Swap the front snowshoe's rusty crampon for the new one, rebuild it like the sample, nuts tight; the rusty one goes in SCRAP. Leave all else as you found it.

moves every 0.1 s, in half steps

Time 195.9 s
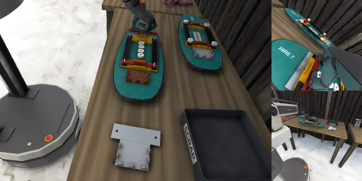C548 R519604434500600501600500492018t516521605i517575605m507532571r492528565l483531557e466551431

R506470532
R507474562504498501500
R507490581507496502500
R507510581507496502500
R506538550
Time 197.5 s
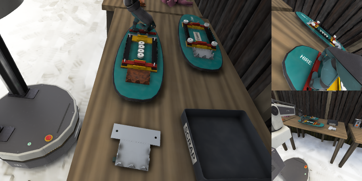C548 R520615454499600505600502494019t515521606i517576605m507532570r493529564l483531557e469559444

Rr500500499
Rt499499500i500501500r500500499
Rt499499501
Rt498494503i499505504m500500501r500500501l500500501
Rt500494503i499505505m500501508r499500503l500500506
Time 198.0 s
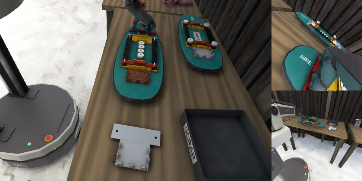C548 R520615454499600505600502494022t514518607i516579606m507532570r493529565l483531557e469559444

Rt501493503m500502509r499501509l500499507
Rt502495502i499504503m500502509l499501509
Rm500503509r499502506l500501505
Rt502497501i499504502m500502507r500502504l500501503
R501498498i499504501m500502505r500501503l500501502
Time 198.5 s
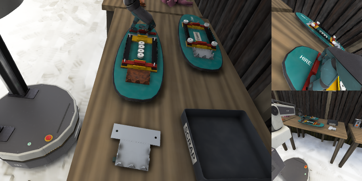C548 R520614454499600505600501494032t515511609i516581610m507535585r492531576l482531566e469559444

R501484498t502499500i499504501l500501502
R502456493t500501499r500500502l500501504
R500426484t499502499i500499499
R495432454
R493466411498500500500
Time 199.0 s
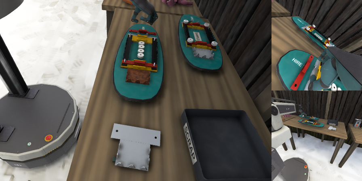C548 R519601446499600505600501494032t515513609i515583610m507536586r492531579l482532570e468548440

R492492383i500499500
R490500375498502499500
R490502375
R491502377496502501500
R491500377
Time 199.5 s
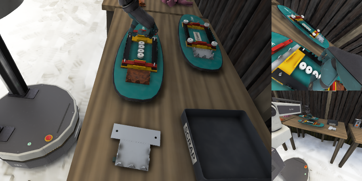C548 R517601416499600503600501493031t515513609i515582610m507536586r492531579l482532570e465547414

R490500375496500499500
R492504381
R492508391498502499500
R495516419
R499528461
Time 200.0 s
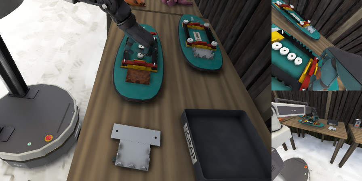C548 R515602386500600501600500492031t515513609i515582610m507536586r492531579l482532570e463549390

R500528492
hold
R500502502498500500500
R502500500
hold
hold
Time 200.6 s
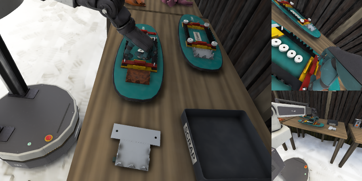C548 R515606384500600500600500492031t515513609i515582610m507536586r492531579l482532570e463552390

R502518500
R504534499
R502534500
R502524500
R500514500
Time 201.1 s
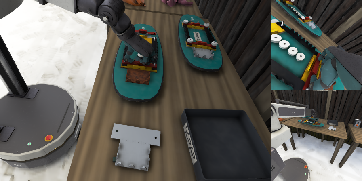C548 R515612384500600500600500492031t513513608i515582609m507536586r492531579l482532570e464556390

Rt502500500
Rt503500500
hold
Rt503502499i500498498
Rt503506497i501495496
hold
R500508502t504504498i501495498
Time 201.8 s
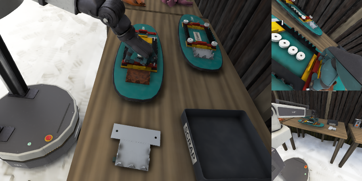C548 R515612384500600500600500492024t514519606i516578606m507536586r492531579l482532570e464557389

Rt502499500
Ri501495500
hold
Rt502502500i500499500r500500499
Rt502506499i500496499m500499497r500499497l501500498
Rt503509498i501493498m500498496r500499496l501499496
Rm500498496r500499496
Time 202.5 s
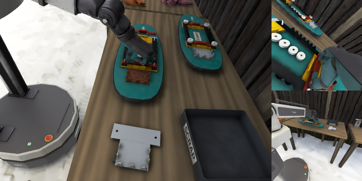C548 R515613384500600500600500492019t515521605i517575605m507535583r492530576l483531567e464557390

Ri501492498m500498496r500499496l501499496
Rm500498496r500499496l501500496
R500498500m500499496r500499496l501500496
R500492500m500499496r500499496l501500496
R500482502t502508498m500499496r500499496l501500496
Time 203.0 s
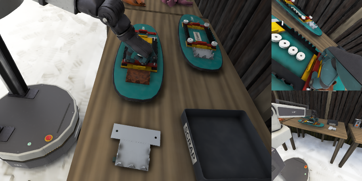C548 R515612384500600500600500492018t515521606i517575605m507533578r492529571l484531561e464557390

R500476502m500499496r500499496
R502476500m500499496r500499496l500500497
R502480500
R500488500m500500497r500500497
hold
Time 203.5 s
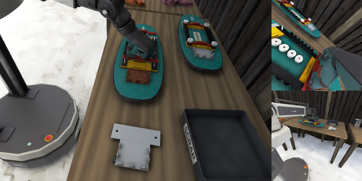C548 R515606385500600500600500492018t516521606i517575605m507532572r492528566l484531557e463552390

R501500498
Rt500508498m500501498r500501498
R502498500
R502486500
R501472494
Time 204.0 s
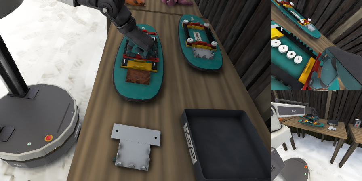C548 R515605385500600500600500492018t516521606i517575605m507533570r492529565l483531557e464551390

R497468462
R495474427502500501500
R493486401505498503500
R491496387507498502500
R491502387505498503500
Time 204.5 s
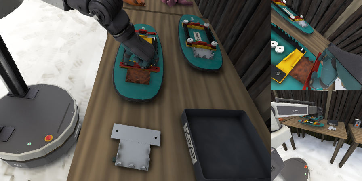C548 R513600361498600504600502493018t516521606i517575605m507533570r492529565l483531557e464546371

R492510399502498501500
R495536435
R498558474500500502500
R501560496
R502550500
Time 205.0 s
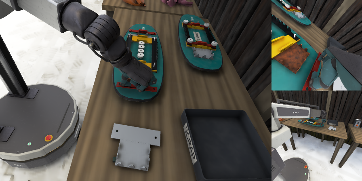C548 R512612349497600506600503494018t516521606i517575605m507533570r492529565l483531557e464555357

R500534502
R500518500
R500510500
hold
R502500500500500500500
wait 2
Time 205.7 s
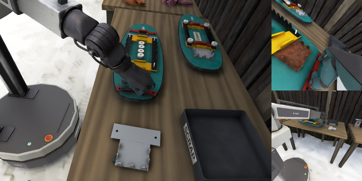C548 R512615349498600505600503494018t516521606i517575605m507533570r492529565l483531557e464559357

hold
R502502501
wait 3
Rt500504499i501496499
R500500502t501500500i500500501r500500499
Rt500499500i500501500r500500501
Rr499500500
Rt499499500i500501499r500500499
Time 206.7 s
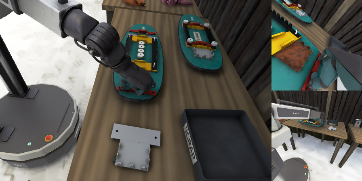C548 R512615350498600505600503494020t516520606i517576605m507533570r492529566l483531557e464559357

Rt499499501r500500499
Rt499495502i499504502
Rt499495502
Rt499495502
hold
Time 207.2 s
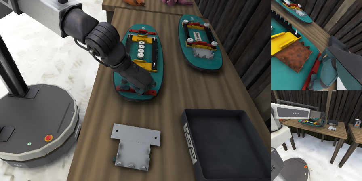C548 R512615350498600505600503494026t514515608i516580607m507533570r492529565l483531557e464559357

hold
Ri500501501
R502496500
R502486500
R500466500t501500499m500500505r500500503l500500503
R500442500t501501499m500501511r499501506l499500505
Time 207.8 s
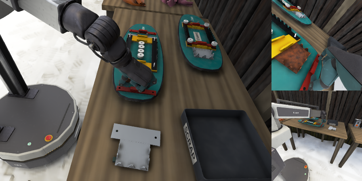C548 R512609350498600505600503494028t515514608i516581607m507533572r492529567l483531558e464556358

R502440500m500502511l499501510
R502456500m500503510l499501506
R500476500m499503507r500501503
R502490500r500501503l500501502
R502498500r500501503l500501503
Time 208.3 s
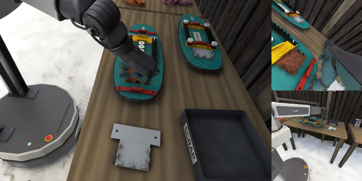C548 R512601350498600505600503494029t515515608i516581607m506536586r492530574l482532566e464547358

Rm500500501r500501503
Rr500501503l500501502
Ri500501501m500500501
Rt501496505i501506507m499506511
Rt502488511i503515511m499524528l500500501
Rt500480513i505518510m500545533l500500502
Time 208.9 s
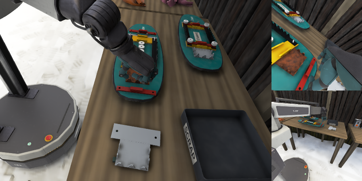C548 R512601350498600505600503494041t516510613i517588615m505543600r492531578l482533568e464547358

Rt500481509i506513505m501554524
Ri505505501m501546509l500500502
Rt500494500i503504499m501527501
Rt499498500
hold
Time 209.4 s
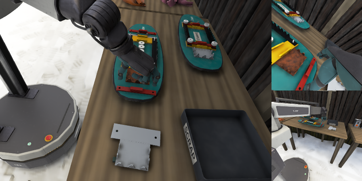C548 R512601350498600505600503494093t516490622i523603619m506604623r492532578l482533570e464547358

R503500505t499504500i500498501m500495500
R509500519t500508500i500494502m500491500
R516500541t500511500i500491503m500489500
R525500570498500499500t500511500i500491503m500489500
R532500591t500511500i500491502m500489500
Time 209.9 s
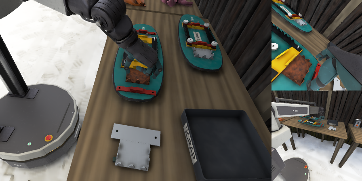C548 R516601362498600504600502494075t515503622i523594622m506591623r492532578l482533570e466547366

R535502605498502499500t500511500i500490501m500489500
R539502610498502499500t500509500i500490501m500489500
R539500610t500507500i500489500m500489500
R539500610498500499500t500505500i500489500m500490500
R540500608498502499500t500505500i500490500m500495500
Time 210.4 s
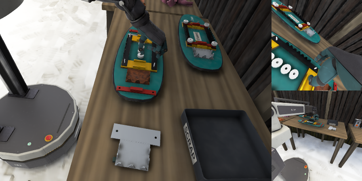C548 R526601392499600501600501493045t515515622i523577623m506574623r492532578l482533570e474547392

R537504602t500506500i500496500m500496500
R532514589500500498500t500507500i500497500m500498500
R523524560t500500499i500497499m500496499l501500500
R510530524t500497500i500498500m500499500
R503524503500500500500t500499500m500501500
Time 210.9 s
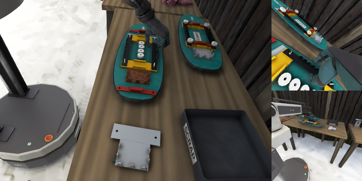C548 R532606409500600500600500492037t515519622i523571623m506571623r492532578l482532570e480551409

R502510500t500504500
R500502498t500507499i500499500m500498500r500500499
Rt500502500i500501500m501500500r499500500
Rt500501500m500501500
Ri500501500m500501500
hold
R501500498
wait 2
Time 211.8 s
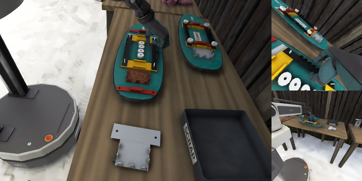C548 R532607408500600500600500492034t515523622i523572623m506572623r491532578l482532570e480553409

hold
R500512498
R500524498
R502526500
R502520500
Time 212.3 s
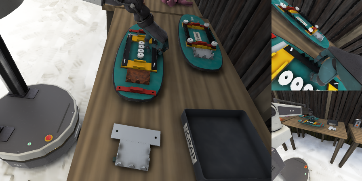C548 R532611408500600500600500492034t515523622i523572623m506572623r491532578l482532570e480556409

R500510500
R500504498
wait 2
Rt500502500i500498500m500498500
Rt500505500i500495500m500495500
Ri500495500m500495500
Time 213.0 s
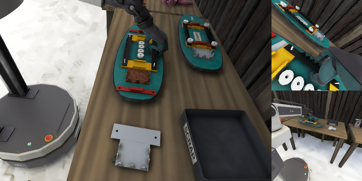C548 R532612408500600500600500492030t515525622i523570623m506570623r491532578l482532570e480557409

Rt500504500i500495500m500495500
Rt500504500i500495500m500495500
Rt500504500i500495500m500495500
Rt499504500i500494499m500497500
Rt500504499i500497500m500497499
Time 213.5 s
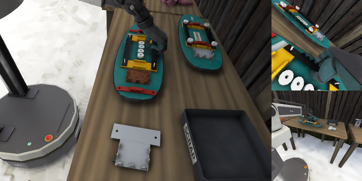C548 R532612408500600500600500492020t515529622i524564623m506564624r491532578l482532570e480557409

Rt501514495i499493499m499493497r501499496l501499498
Rt502523491i498488497m499488495l501499496
Rt503525489i498486496m499487494r500499496l502499496
R502494500t503525490i498485496m500486494r500499496l502500496
R502488500r500499496l502500496
R500484500r500499496l501499496
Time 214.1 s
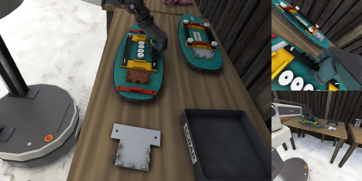C548 R532611408500600500600500492017t515530622i524563623m507563623r492530573l483531564e480556409

R500482498t503525489r500499496l501499496
R500482498r500499496l500499496
R500482498
R500484500r500499496l500500498
R500484500
